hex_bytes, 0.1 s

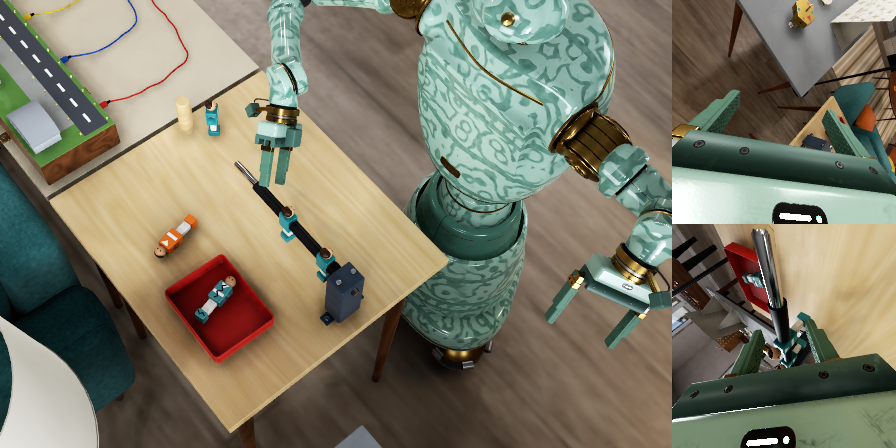R -59 1536 959, -13 65 -75, 47 71 53, 55. L 463 1292 539, -43 77 -47, -90 -38 20, 110. Base. Camera 1688, 4 87 49, 100 -5 0

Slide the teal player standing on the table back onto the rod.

84A84979F77A8FD72980B800800800800800800000800800800
